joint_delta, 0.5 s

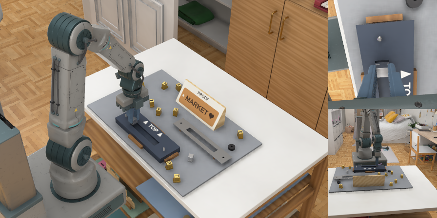R joints -15 6 -5 137 1 37 105, 373 59 62, 0 0 -100, 100 -10 0, 17. Torso joints 439. Camera -438 -921 1218, 53 54 -66, 71 -70 0

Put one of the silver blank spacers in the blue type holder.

R499519502506503475500483
